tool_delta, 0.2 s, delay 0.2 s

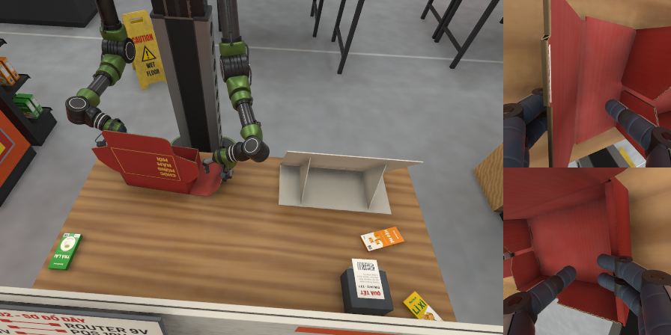R -421 855 713, 46 87 -17, -85 49 20, 22, tips 0 -20 146, 12 19 147, -12 19 147. L -121 913 663, -40 91 6, -90 -41 15, 40, tips 0 29 145, 12 -28 147, -12 -28 147. Base. Camera 955, 2 80 61, 100 -2 0

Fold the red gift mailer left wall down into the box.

R499506510501500500518t500500500i500511503m500523504 L501530491500500500501i500500500m500500500 B500500500
